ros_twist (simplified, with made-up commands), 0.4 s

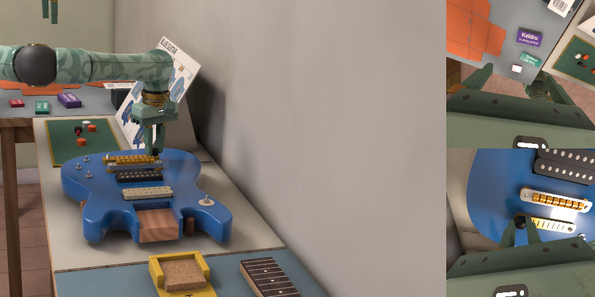R 557 -463 87, 0 0 -100, -97 -24 -1, 22. L 490 319 293, 0 0 -100, 0 -100 0, 110. Base. Camera -8 -1820 627, 46 82 -34, 88 -47 7

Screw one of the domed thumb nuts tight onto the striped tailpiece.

right_twist: {linear: {x: -0.001, y: -0.001, z: -0.001}, angular: {x: -0.01, y: 0.00, z: -2.16}}
right_gripper: {position: 0.016}
left_twist: {linear: {x: 0.000, y: 0.000, z: 0.000}, angular: {x: 0.00, y: 0.00, z: 0.00}}
left_gripper: {position: 0.110}
cmd_vel: {linear: {x: 0.000, y: 0.000}, angular: {z: 0.000}}
